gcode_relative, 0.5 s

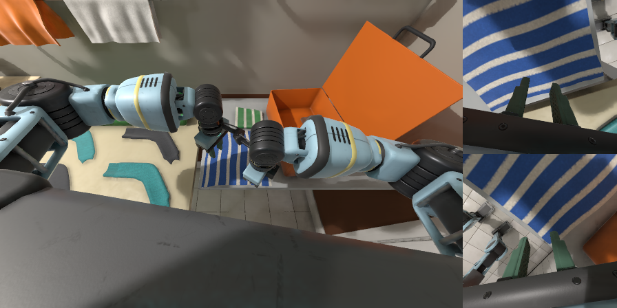R 400 -41 845, 10 -5 -99, 89 -43 12, 32. L 474 115 849, 2 0 -100, -90 43 -2, 31. Base. Head 9 57. Camera 179 11 1307, 53 9 -84, 16 -99 0

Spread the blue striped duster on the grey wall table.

T1 G91 G1 X4.8 Y22.1 Z-4.0 A1.3 B2.1 C-17.5 S34.6
T2 G91 G1 X47.3 Y-16.6 Z-4.4 A0.4 B1.1 C-17.8 S34.5
